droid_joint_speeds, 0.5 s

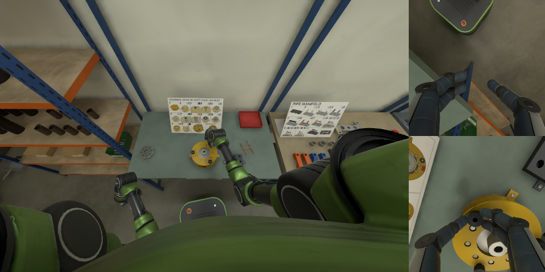R joints -8 4 79 12 -45 161, 546 -140 909, 0 0 -100, -93 -36 0, 21, tips 0 -24 145, 12 14 147, -12 14 147. L joints 26 -20 105 -39 -92 -81, 263 388 927, 0 0 -100, -57 82 0, 35, tips 0 27 146, 12 -25 147, -12 -25 147. Torso joints 839. Base. Head -11 60. Camera 97 -12 1828, 49 -9 -87, -19 -98 0

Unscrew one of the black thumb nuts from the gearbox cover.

[0.02, 0.00, 0.00, 0.09, -0.03, -0.14, 0.98, 0.000, 0.048, -0.029, 0.000, -0.039, -0.022, 0.000, -0.042, -0.023, 0.00, 0.00, 0.00, 0.00, 0.00, 0.00, 0.73, 0.000, 0.000, 0.000, 0.000, 0.000, 0.000, 0.000, 0.000, 0.000, 0.000, 0.000, 0.000, 0.000, 0.00, 0.00]
